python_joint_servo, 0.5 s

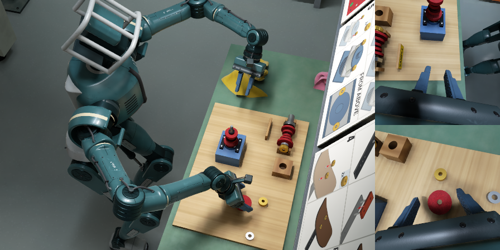R joints 109 57 -125 103 -101 40 30, 553 -265 913, 50 20 -85, 37 -93 0, 82. L joints 92 42 -88 81 122 -82 110, 502 138 1003, -17 -52 -84, -95 32 0, 31. Torso joints 370. Base. Camera 558 -1147 2521, -13 58 -80, 99 16 -4
right.servo_j([1.898, 0.992, -2.181, 1.799, -1.761, 0.696, 0.529])
right.gripper.move(0.082)
left.servo_j([1.609, 0.727, -1.528, 1.413, 2.130, -1.437, 1.915])
left.gripper.move(0.031)
torso.move(0.370)
base.move(0.000, 0.000, 0.000)

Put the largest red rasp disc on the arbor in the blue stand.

right.servo_j([1.870, 0.987, -2.185, 1.793, -1.793, 0.674, 0.552])
left.servo_j([1.609, 0.726, -1.528, 1.412, 2.130, -1.438, 1.915])
